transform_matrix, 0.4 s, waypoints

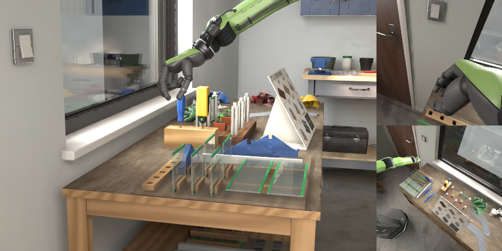R 260 -824 265, 42 9 -90, 28 -96 3, 16, tips 15 31 124, 24 63 126, 6 63 125, -10 40 66. Base. Camera 1434 -122 451, -86 -48 -19, -49 87 0
matrix: 0.866 0.275 0.416 0.260 0.260 -0.961 0.093 -0.824 0.426 0.028 -0.904 0.265; gripper: 0.016; thumb: 0.015 0.031 0.124; index: 0.024 0.063 0.126; middle: 0.006 0.063 0.125; ring: -0.010 0.040 0.066
base: 0.000 0.000 0.000

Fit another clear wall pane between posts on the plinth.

matrix: 0.866 0.275 0.417 0.259 0.261 -0.961 0.093 -0.824 0.427 0.029 -0.904 0.266; gripper: 0.017; thumb: 0.015 0.031 0.125; middle: 0.006 0.063 0.126
base: 0.013 0.000 -0.005
